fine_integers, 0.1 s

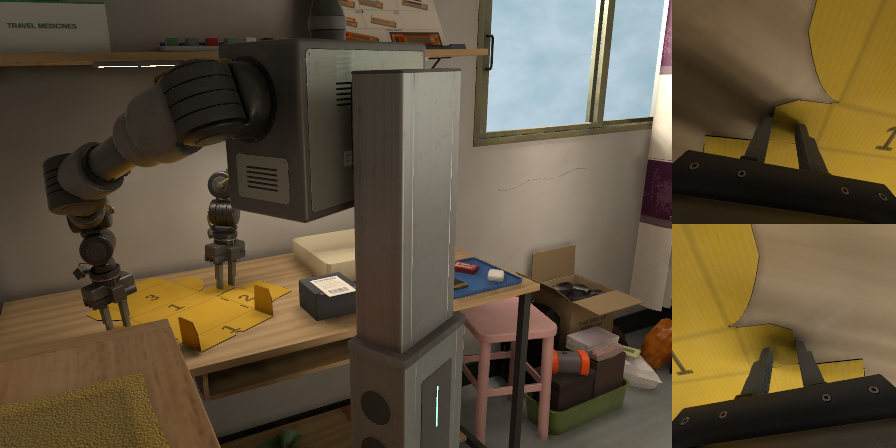R 598 -166 18, 0 9 -100, 0 -100 -9, 32. L 596 168 18, -1 -9 -100, 1 -100 9, 31. Base. Camera -579 758 593, 61 -74 -27, -78 -63 -3
59812,-16630,1758,-30548,6,38,3156,59644,16802,1771,30508,147,-118,3142,0,0,0

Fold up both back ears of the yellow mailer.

59767,-15636,3630,-29989,5,54,3006,59595,15640,3643,30019,138,-30,2992,10,0,1
